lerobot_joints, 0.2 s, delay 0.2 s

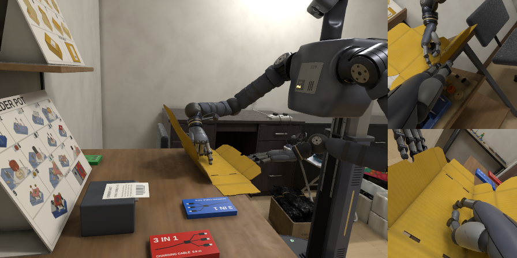R joints 38 33 -49 87 84 -70 -61, 488 -100 781, -1 8 -100, -5 100 8, 0, tips 33 78 94, 29 115 118, 5 40 64, -10 37 59, -22 38 55. L joints -28 27 -50 131 -37 -45 39, 251 17 755, 28 -16 -95, -83 45 -32, 29, tips 56 -104 74, 27 -144 97, 4 -152 103, -17 -142 101, -39 -121 88. Torso joints 681. Base. Camera 758 859 1133, -23 -95 -22, -97 22 5
{"right_j1.pos": 37.8, "right_j2.pos": 33.4, "right_j3.pos": -48.7, "right_j4.pos": 87.4, "right_j5.pos": 84.4, "right_j6.pos": -70.4, "right_j7.pos": -61.5, "right_grip.pos": 0, "right_thumb_x.pos": 33.0, "right_thumb_y.pos": 78.3, "right_thumb_z.pos": 94.4, "right_index_x.pos": 29.1, "right_index_y.pos": 115.3, "right_index_z.pos": 117.8, "right_middle_x.pos": 5.3, "right_middle_y.pos": 40.3, "right_middle_z.pos": 63.9, "right_ring_x.pos": -9.8, "right_ring_y.pos": 37.5, "right_ring_z.pos": 59.0, "right_little_x.pos": -22.1, "right_little_y.pos": 37.7, "right_little_z.pos": 54.7, "left_j1.pos": -28.1, "left_j2.pos": 27.4, "left_j3.pos": -50.2, "left_j4.pos": 130.9, "left_j5.pos": -37.4, "left_j6.pos": -44.6, "left_j7.pos": 39.4, "left_grip.pos": 31, "left_thumb_x.pos": 55.6, "left_thumb_y.pos": -103.9, "left_thumb_z.pos": 74.3, "left_index_x.pos": 26.5, "left_index_y.pos": -144.0, "left_index_z.pos": 96.5, "left_middle_x.pos": 4.3, "left_middle_y.pos": -152.4, "left_middle_z.pos": 103.2, "left_ring_x.pos": -17.1, "left_ring_y.pos": -141.9, "left_ring_z.pos": 100.9, "left_little_x.pos": -39.3, "left_little_y.pos": -120.6, "left_little_z.pos": 88.2, "t1.pos": 680.5, "forward.pos": 0.0, "left.pos": 0.0, "turn_left.pos": 0.0}

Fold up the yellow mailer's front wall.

{"right_j1.pos": 38.1, "right_j2.pos": 33.0, "right_j3.pos": -50.1, "right_j4.pos": 87.2, "right_j5.pos": 81.9, "right_j6.pos": -70.5, "right_j7.pos": -60.2, "right_grip.pos": 1, "right_thumb_x.pos": 33.0, "right_thumb_y.pos": 78.2, "right_thumb_z.pos": 94.2, "right_index_x.pos": 28.6, "right_index_y.pos": 108.6, "right_index_z.pos": 119.5, "right_middle_x.pos": 5.2, "right_middle_y.pos": 40.3, "right_middle_z.pos": 64.5, "right_ring_x.pos": -9.8, "right_ring_y.pos": 37.5, "right_ring_z.pos": 58.8, "right_little_x.pos": -21.9, "right_little_y.pos": 37.3, "right_little_z.pos": 55.3, "left_j1.pos": -15.6, "left_j2.pos": 26.1, "left_j3.pos": -49.3, "left_j4.pos": 136.1, "left_j5.pos": -19.0, "left_j6.pos": -60.3, "left_j7.pos": 29.5, "left_grip.pos": 31, "left_thumb_x.pos": 55.6, "left_thumb_y.pos": -103.9, "left_thumb_z.pos": 74.2, "left_index_x.pos": 26.5, "left_index_y.pos": -143.4, "left_index_z.pos": 97.2, "left_middle_x.pos": 4.5, "left_middle_y.pos": -153.3, "left_middle_z.pos": 102.5, "left_ring_x.pos": -18.3, "left_ring_y.pos": -146.4, "left_ring_z.pos": 95.5, "left_little_x.pos": -39.9, "left_little_y.pos": -123.0, "left_little_z.pos": 85.0, "t1.pos": 680.2, "forward.pos": 0.2, "left.pos": 0.0, "turn_left.pos": 0.0}
